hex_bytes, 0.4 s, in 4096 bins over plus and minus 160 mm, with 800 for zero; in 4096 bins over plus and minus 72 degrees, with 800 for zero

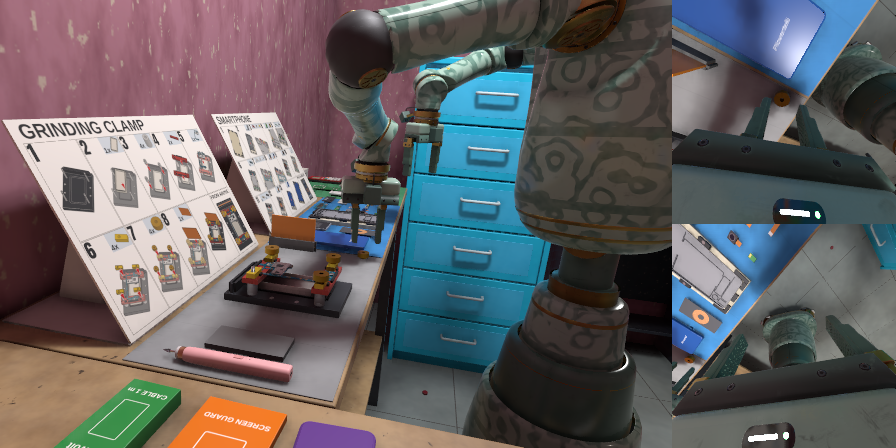R 236 160 1166, 0 100 0, 70 0 71, 110. L 80 262 861, 1 100 1, 100 -1 5, 37. Base. Camera 310, 2 27 96, 100 -7 0

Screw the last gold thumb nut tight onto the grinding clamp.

8008008008008008000008067EA89980F7F37F9AA8800800800
